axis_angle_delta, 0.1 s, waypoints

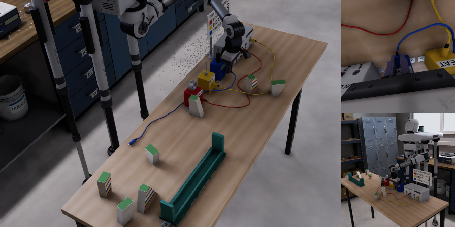R 647 127 54, -12 1 -99, -11 -99 0, 12. Base. Camera 1176 -1479 1296, -35 66 -67, 91 42 -6

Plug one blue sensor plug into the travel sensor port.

position: -1.4 0.2 0.0; rotation: 0.17 0.90 -0.41 0.9; gripper: 0.0
base: 0.0 0.0 0.0
